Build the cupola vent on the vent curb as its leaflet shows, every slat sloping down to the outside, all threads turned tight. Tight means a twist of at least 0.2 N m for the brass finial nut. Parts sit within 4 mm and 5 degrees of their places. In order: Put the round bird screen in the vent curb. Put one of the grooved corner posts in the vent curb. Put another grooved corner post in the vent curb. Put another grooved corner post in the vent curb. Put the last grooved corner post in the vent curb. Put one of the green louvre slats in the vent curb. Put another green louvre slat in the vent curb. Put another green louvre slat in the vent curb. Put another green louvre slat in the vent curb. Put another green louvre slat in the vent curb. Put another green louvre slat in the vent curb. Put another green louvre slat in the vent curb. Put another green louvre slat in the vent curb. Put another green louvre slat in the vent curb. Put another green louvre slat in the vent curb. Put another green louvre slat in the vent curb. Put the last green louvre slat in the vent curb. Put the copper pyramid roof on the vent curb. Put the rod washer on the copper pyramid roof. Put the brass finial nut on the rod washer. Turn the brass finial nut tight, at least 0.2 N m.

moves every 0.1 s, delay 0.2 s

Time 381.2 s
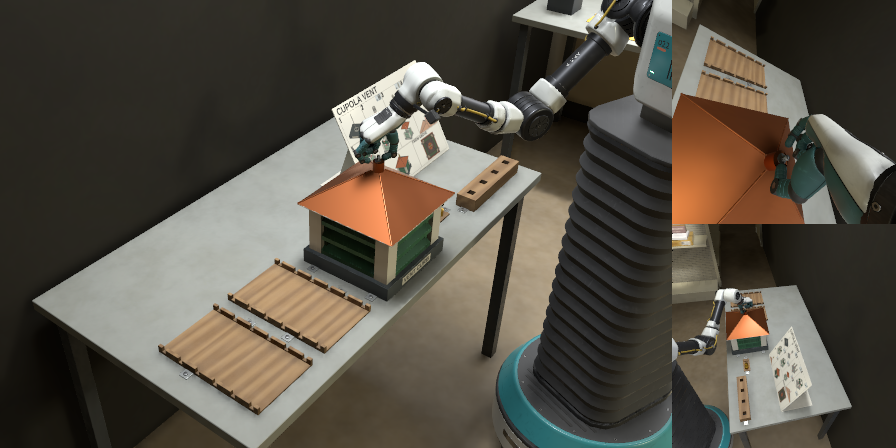C536 R526738643496599510406500465016t517525606i517568607m506544572r490540564l478540556e620720670

R501469499l501500501
R501468499l501499501
R502472499t500501500
R502482500
hold
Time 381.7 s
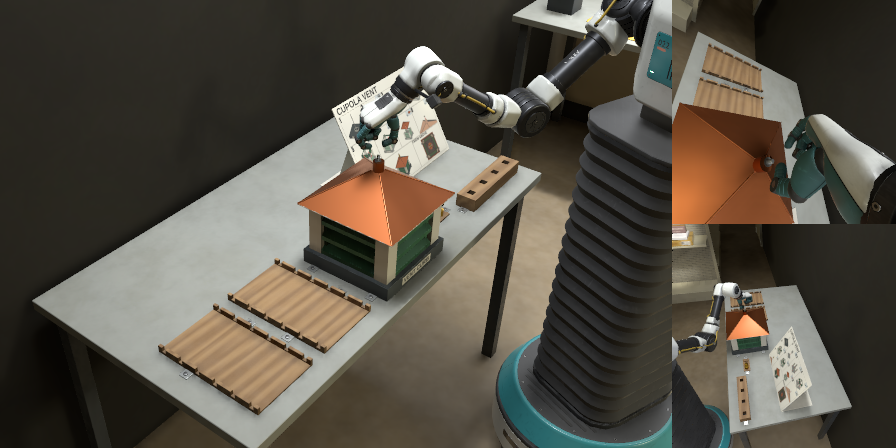C536 R525725643495599510406499465013t518527606i517567607m506544574r490540566l479540559e616715668

hold
hold
Rt500499501i500501502m500500501
Rt500493509i500509511m499501512
Rt500480517i500524517m498514535
Rt499469516i504533514m499537547
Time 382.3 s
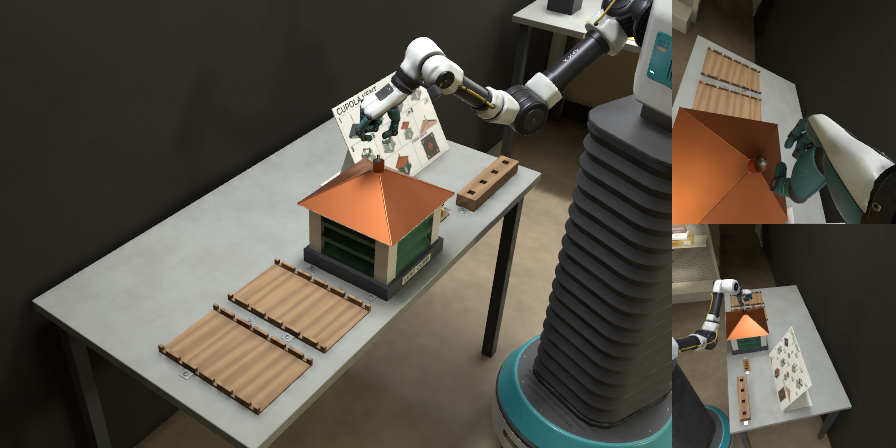C536 R526723643496599510406499465015t518526609i517569611m506543576r490540566l479539559e615714667

Rt501469508i505526506m501558538
Rt498479501i506512501m502544519
Rt498490499i504506499m501528503
Rt497496499m500512499
hold
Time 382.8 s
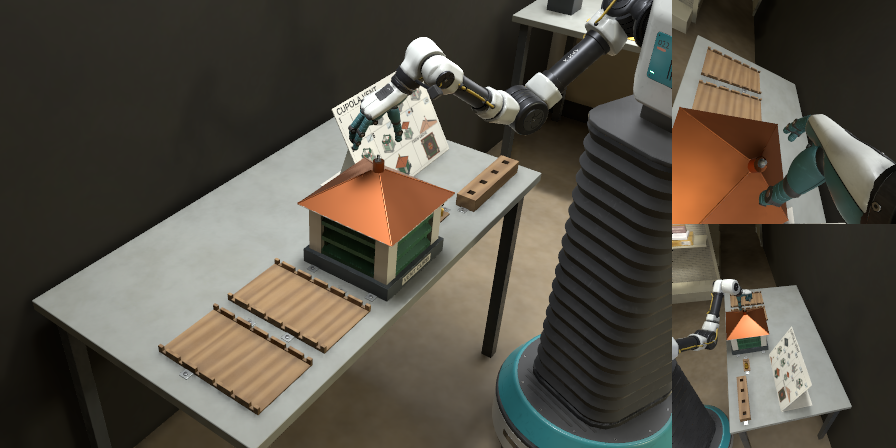C536 R526723643496599510406500465096t516489624i523603625m506599626r490540566l479539559e615714667

hold
R504503506t500511501i500485501m500488500
R508511515499500500500t500516501
R515523526497500500500t500515501i500487500m500488500
R522532533497499501500t500512500i500490500m500488500
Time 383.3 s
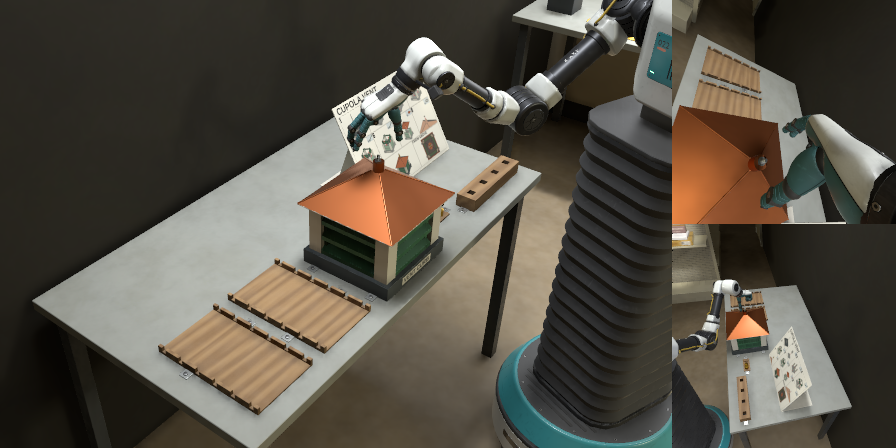C536 R526724644496599510406500465090t515494624i524597626m506600625r490540566l479539559e616715668

R529539535497498500500t500513500i500488500m500488500
R535542534497496500500t500514500i500488500m500488500
R539541532498495499500t500512500i500488500m500488500
R542540532499493499500t500510500i500495500m500488500
R543537532499492498500t500502500i500495500m500495500
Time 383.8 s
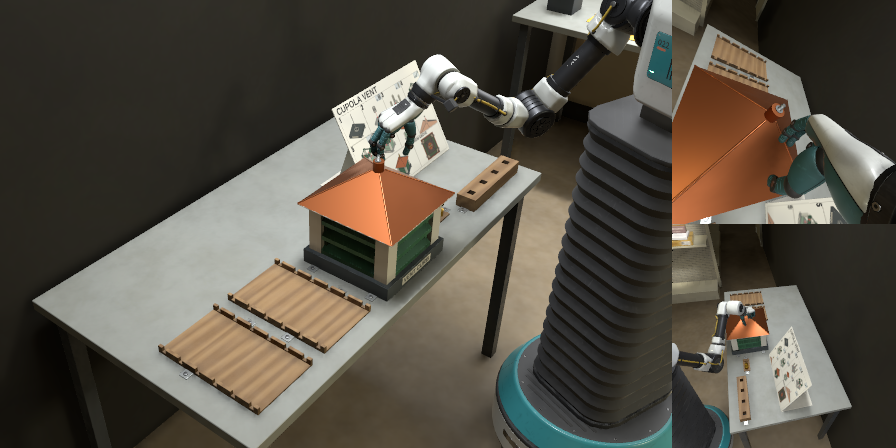C536 R541745663495600505408497461046t515517624i524577625m506580625r490540566l479539559e632732698

R543536533499492498500t500502500i500496500m500495500
R544538533499491498500i500498500m500499500
R542538531499490498500t500506499i500497499m500496499r500501498l500500499
R539538528498490497500t500502500i500498500m500499500r500501500l500500501
R533537524498492497500t500506499i500496499m500497499r500500499l500500499
